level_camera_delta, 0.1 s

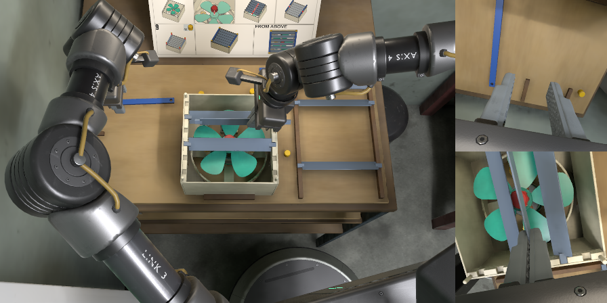R 66 863 354, -27 96 -5, 0 5 100, 1. L -213 848 396, 0 100 0, 1 0 -100, 37. Base. Camera 1045, 1 95 31, 100 -1 0

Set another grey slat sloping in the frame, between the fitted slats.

R495503499500500500499 L500500500500500500499 B500500500
